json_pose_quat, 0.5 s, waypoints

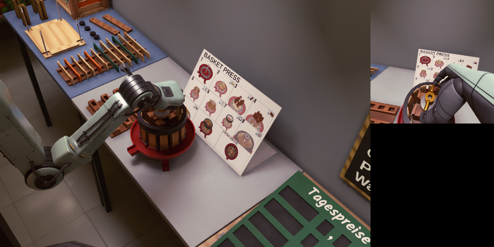R 522 198 224, -12 46 -88, 97 23 -1, 56, tips 19 7 149, 20 109 150, 8 54 76, -13 51 68. Base. Camera 371 -739 1103, 17 68 -72, 97 -23 0
{"arm": {"position": [0.522, 0.198, 0.224], "rotation": [0.193, -0.603, -0.760, -0.147], "gripper": 0.056, "thumb": [0.019, 0.007, 0.149], "index": [0.020, 0.109, 0.150], "middle": [0.008, 0.054, 0.076], "ring": [-0.013, 0.051, 0.068]}, "base": [0.000, 0.000, 0.000]}

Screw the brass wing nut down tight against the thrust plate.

{"arm": {"position": [0.522, 0.198, 0.252], "rotation": [0.193, -0.602, -0.761, -0.147], "gripper": 0.071, "thumb": [0.019, -0.005, 0.149], "index": [0.020, 0.120, 0.150], "middle": [0.008, 0.053, 0.088], "ring": [-0.013, 0.049, 0.078]}}
